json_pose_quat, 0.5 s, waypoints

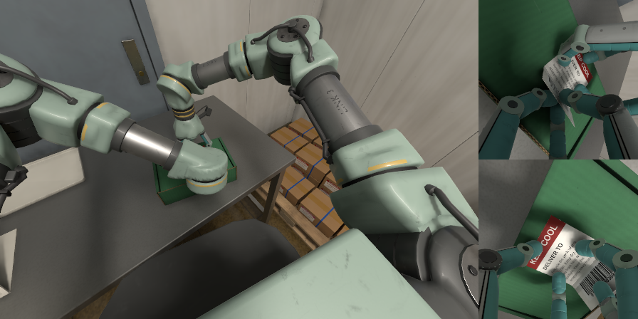R 545 -72 94, 0 0 -100, -100 1 0, 44, tips 0 -29 146, 27 16 146, -25 16 146. L 478 -72 102, 72 -4 -70, 70 2 72, 3, tips 0 10 145, 6 -5 144, -8 -6 144. Base. Camera 95 -35 527, 60 -28 -75, -42 -91 0
{"right": {"position": [0.545, -0.072, 0.094], "rotation": [0.001, -0.703, 0.712, 0.000], "gripper": 0.044, "thumb": [0.000, -0.029, 0.146], "index": [0.027, 0.016, 0.146], "middle": [-0.025, 0.016, 0.146]}, "left": {"position": [0.478, -0.072, 0.102], "rotation": [0.290, 0.649, 0.653, 0.261], "gripper": 0.003, "thumb": [0.000, 0.010, 0.145], "index": [0.006, -0.005, 0.144], "middle": [-0.008, -0.006, 0.144]}, "base": [0.000, 0.000, 0.000]}

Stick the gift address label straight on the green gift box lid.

{"right": {"position": [0.545, -0.072, 0.085], "rotation": [-0.001, -0.703, 0.711, 0.001], "gripper": 0.045, "thumb": [0.000, -0.031, 0.147], "index": [0.026, 0.015, 0.147], "middle": [-0.028, 0.014, 0.147]}, "left": {"position": [0.478, -0.072, 0.103], "gripper": 0.070, "thumb": [0.000, 0.036, 0.147], "index": [0.043, -0.024, 0.144], "middle": [-0.039, -0.022, 0.146]}}
